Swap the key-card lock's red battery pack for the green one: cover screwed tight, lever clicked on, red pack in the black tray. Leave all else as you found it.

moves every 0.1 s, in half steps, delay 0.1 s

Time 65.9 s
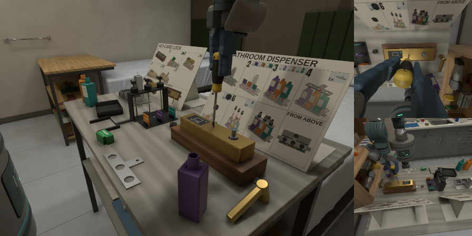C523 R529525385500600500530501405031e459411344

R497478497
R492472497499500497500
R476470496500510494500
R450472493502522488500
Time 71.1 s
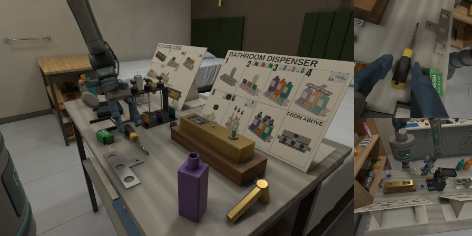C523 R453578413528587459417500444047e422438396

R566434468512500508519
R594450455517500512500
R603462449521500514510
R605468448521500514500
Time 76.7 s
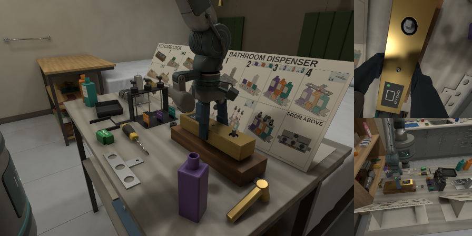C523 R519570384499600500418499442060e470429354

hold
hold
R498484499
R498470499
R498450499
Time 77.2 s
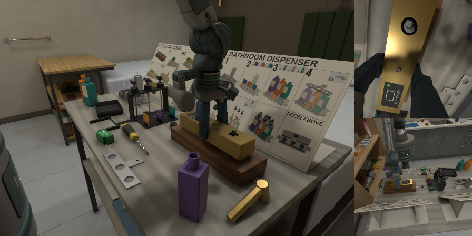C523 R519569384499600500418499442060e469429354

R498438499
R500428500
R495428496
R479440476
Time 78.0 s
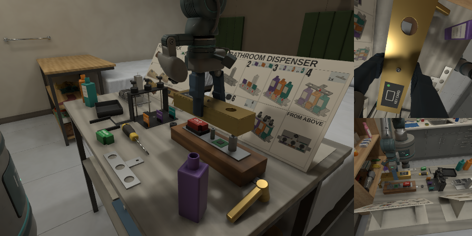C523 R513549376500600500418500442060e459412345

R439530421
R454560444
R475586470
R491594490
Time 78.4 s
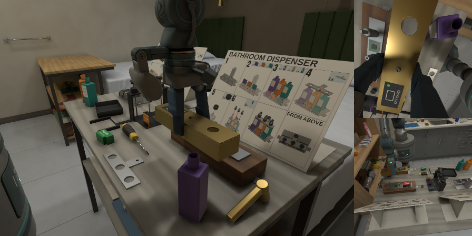C523 R501556361500600500418500442060e458409340

R496584499
R498570499
R496564499
R498550499
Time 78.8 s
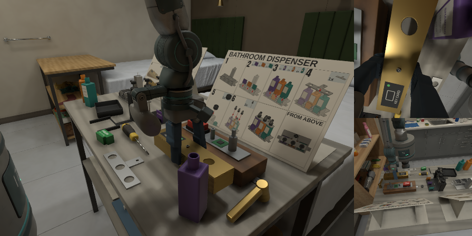C523 R500574360499600499418499442060e468421344

R497534501
R497514501
R497502501501500498511
R498498499
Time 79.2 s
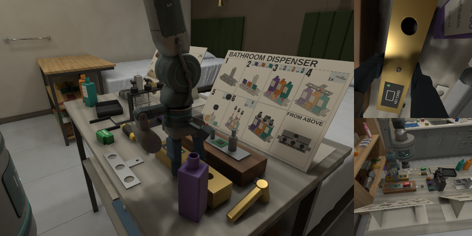C523 R500583360499600499418499442060e473428346

hold
R498496499
hold
hold
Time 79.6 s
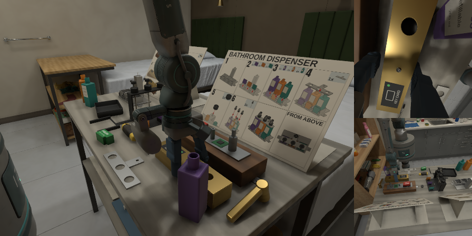C523 R500583360500600500418500442071e473428346

hold
R496486499
R493472495
R495448496
R497432503500500500489
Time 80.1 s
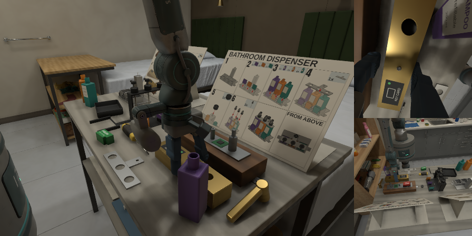C523 R499580359500600500418500442071e471426346

R506422530
R514426556500500500480
R523440584
R526456596
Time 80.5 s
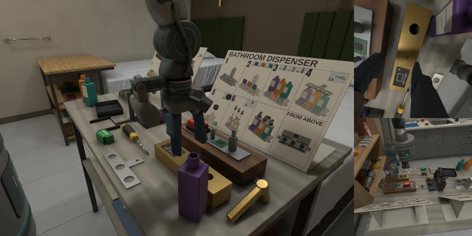C523 R501566364500600500418500442052e464416345

R529470605
R529476604
R526482596
R521486584
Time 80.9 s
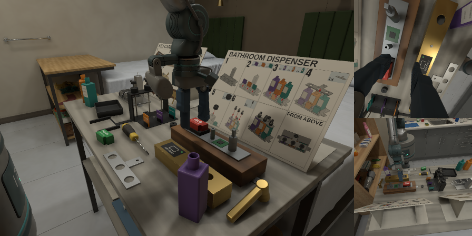C523 R507560385500600499418500442051e461418353

R516490563
R511492542
R504494518
R500496506
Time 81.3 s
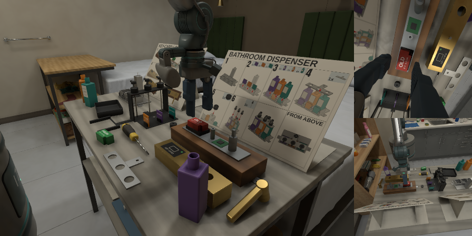C523 R511558398500600499418499442051e460422359

hold
hold
R499512497500500500497
R499526497500500500494
R499544497
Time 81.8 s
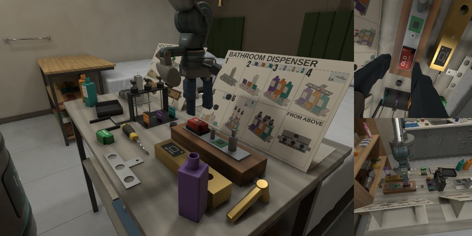C523 R511558399500600500418500442051e461423359

R501548498501500498493
R502542501
R505524504
R503508503502500501500
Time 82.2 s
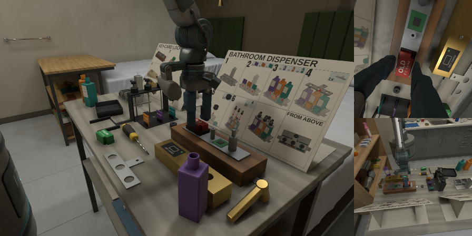C523 R511568399500600500418500442041e464429362

hold
hold
hold
R498498499500500500460
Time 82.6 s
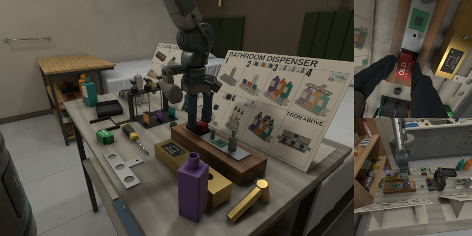C523 R512569399500600500418500442041e465430362

hold
hold
hold
hold
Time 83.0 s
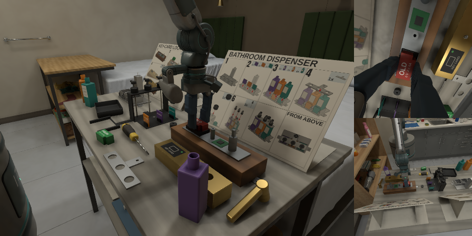C523 R512569400500600500418500442033e465430362

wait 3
R498488499
R498476499
R498464499
R496458501
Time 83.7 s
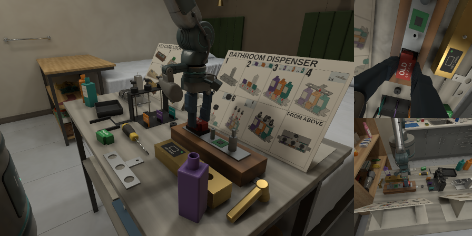C523 R512567400500600500418500442033e464429362

R480448514
R460440530
R432440550498498499500
R409444566
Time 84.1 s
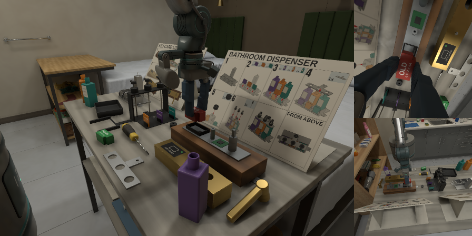C523 R509558402500600501418500442033e459423361

R400448575500498500500
R398448574502498501500
R400448573
R400448575501496503500
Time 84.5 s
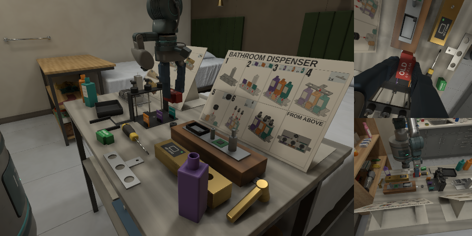C523 R490548416501600500419500441033e446415366

R400448575
R400450575
R400456575502498501500
R397466576
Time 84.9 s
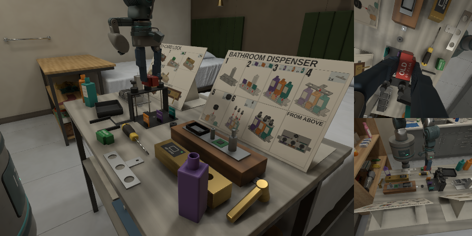C523 R470538432500600500420500440033e433411370

R394480577500498500500
R394492579500498500500
R394498579502496501500
R396504578
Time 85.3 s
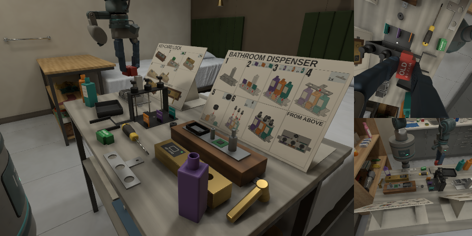C523 R449534448501600499421500439033e422412377

R403530570501498503500
R415560561501498503500
R429590551
R441604543
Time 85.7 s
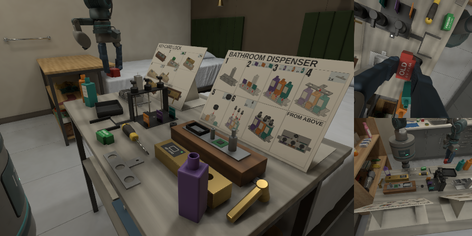C523 R430540463500600499422499437033e413420387

R449608537502498501500
R455598533
R464576525
R478550515
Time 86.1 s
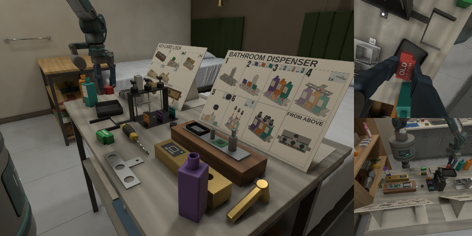C523 R418561472499600499423499436033e409436398

R489522507
hold
hold
hold
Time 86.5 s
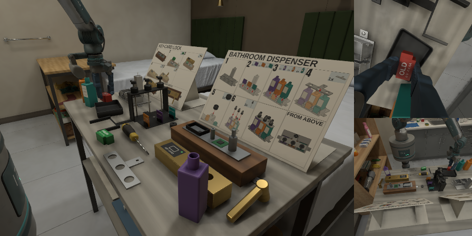C523 R415568474499600500423500436033e407441401

hold
R501498496
R504496495
hold
hold
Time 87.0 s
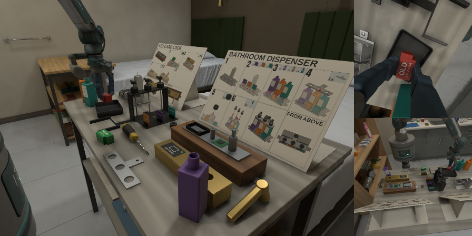C523 R416568474499600500423500436033e407441401

hold
R499514496
R499530496
R499546496
R500548500503500499500
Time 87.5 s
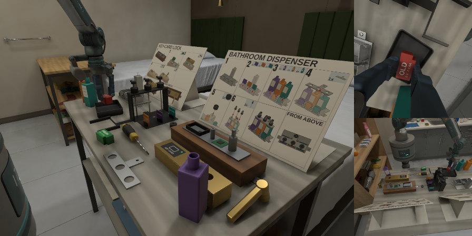C523 R416571474499600500423499436033e408443402

R499542497
R499526497
R499510497
R501500498500500500510
